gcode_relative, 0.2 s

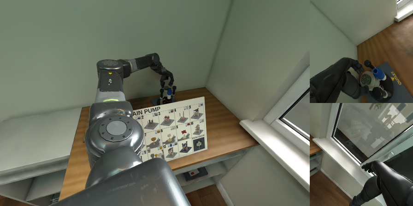R 442 -211 1308, 0 0 -100, 100 0 0, 96, tips 15 -12 123, 21 106 124, 4 106 125, -13 107 122, -28 104 102. L 408 709 1018, 0 0 -100, -100 -7 0, 44, tips 15 -18 124, 24 -77 125, 6 -76 126, -10 -41 64, -22 -39 57. Base. Head 65 41. Camera 27 79 1485, 32 69 -65, 91 -42 0

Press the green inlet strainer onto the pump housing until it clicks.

T2 G91 G1 X0.1 Y0.1 Z0.5 A0.0 B0.0 C0.0 S44.9
T2 M100 (index) 0.3 1.9 0.1
T2 M100 (ring) 0.0 0.0 1.6
T2 M100 (little) 0.7 0.0 1.1
